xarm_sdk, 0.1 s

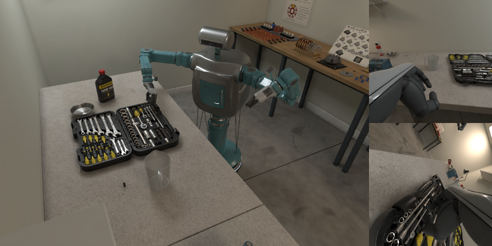R 539 -245 930, 34 -7 -94, 38 92 7, 6, tips 18 32 106, 18 62 108, 6 44 74. L 519 390 1139, -5 -61 -79, -100 9 0, 5, tips 18 -32 107, 18 -61 108, 6 -44 74. Base. Camera 1624 753 1807, -68 -46 -57, -56 83 1
right.set_servo_cartesian([538.9, -245.4, 930.1, 175.8, 20.1, 156.3])
right.set_gripper_position(50)
right.move_thumb(17.8, 32.2, 106.3)
right.move_index(17.9, 62.2, 108.1)
right.move_middle(6.3, 43.6, 74.3)
left.set_servo_cartesian([519.0, 390.1, 1139.0, -179.8, -37.8, -95.4])
left.set_gripper_position(46)
left.move_thumb(18.0, -32.3, 106.9)
left.move_index(18.1, -61.4, 108.0)
left.move_middle(6.5, -43.7, 74.2)
base.move(0.0, 0.0, 0.0)

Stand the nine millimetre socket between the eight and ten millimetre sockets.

right.set_servo_cartesian([555.8, -270.5, 931.5, 176.1, 18.2, 147.2])
right.set_gripper_position(188)
right.move_thumb(16.1, 21.1, 107.3)
right.move_index(16.1, 72.4, 108.1)
right.move_middle(6.3, 43.6, 74.4)
left.set_servo_cartesian([519.1, 390.2, 1138.9, -179.8, -37.8, -95.4])
left.set_gripper_position(45)
left.move_thumb(17.9, -32.2, 106.9)
left.move_index(18.5, -60.6, 108.1)
left.move_middle(6.5, -43.8, 74.4)
base.move(0.0, -0.1, 0.0)
